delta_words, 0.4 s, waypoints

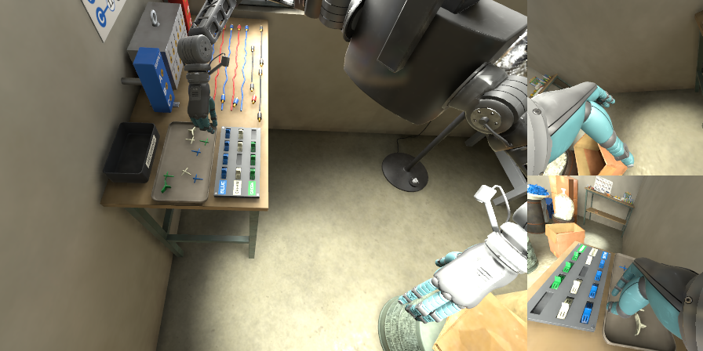R -127 636 539, 24 97 -6, -21 -1 -98, 6, tips 15 32 124, 15 62 126, 6 44 74, -10 41 66. L 340 512 65, 0 100 0, 79 0 62, 96, tips 15 12 123, 21 -106 124, 4 -106 125, -13 -107 122. Camera 700, 5 87 50, 100 -5 0

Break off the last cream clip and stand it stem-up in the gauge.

R left 79 down 8 away 20 tipaway 2 cw 1 tipleft 6 open 1t500500500i500500500m500500500r500500500 L right 0
